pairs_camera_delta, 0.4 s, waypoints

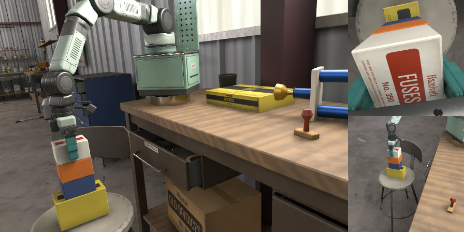R -339 116 853, 8 97 24, 53 16 -83, 82. Camera 1122, -8 -97 -24

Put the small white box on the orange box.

position x=+1 y=+0 z=-1 grip=+12
